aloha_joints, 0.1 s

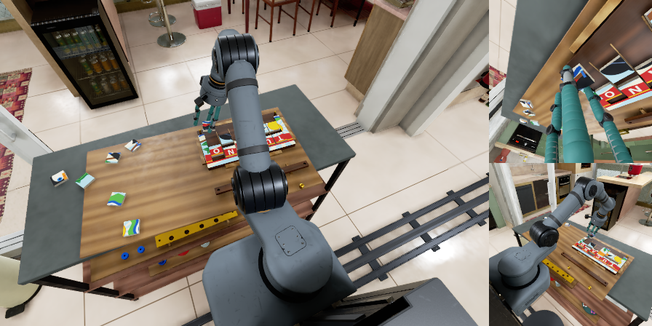R joints -6 17 50 79 9 62 -31, 682 28 86, 9 33 -94, -21 -91 -35, 58. Torso joints 824. Base. Camera 6 140 767, 52 -22 -82, -39 -92 0
[-0.103, 0.300, 0.871, 1.370, 0.157, 1.081, -0.535, 0.45, 0.824, 0.000, 0.000, 0.000]

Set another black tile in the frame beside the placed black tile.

[0.009, 0.239, 0.950, 1.221, 0.079, 1.232, -0.707, 0.40, 0.824, 0.000, 0.000, 0.000]
